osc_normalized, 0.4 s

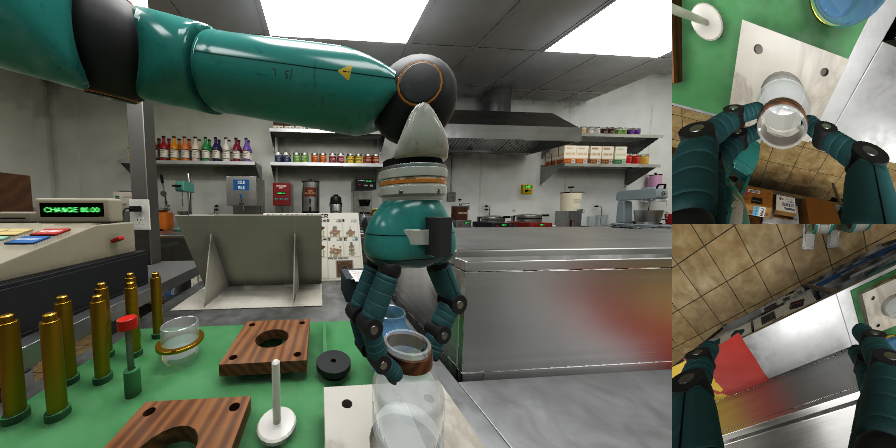R 377 -321 360, 0 0 -100, 0 100 0, 126, tips 0 -75 146, 12 74 147, -12 74 147. L 417 31 143, 0 -1 -100, 62 -79 1, 34, tips 0 26 145, 12 -27 146, -12 -25 146. Base. Head 19 4. Camera 195 30 281, 94 33 -7, 33 -95 0

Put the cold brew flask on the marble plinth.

[0.000, 0.000, 0.000, 0.000, 0.000, 0.000, -1.00, 0.000, 0.000, 0.000, 0.000, 0.000, 0.000, 0.000, 0.000, 0.000, -0.008, 0.004, -0.053, 0.000, 0.000, 0.000, 0.69, 0.000, 0.000, 0.000, 0.000, 0.000, 0.000, 0.000, 0.000, 0.000, 0.000, 0.000, 0.000, 0.000, 0.000]
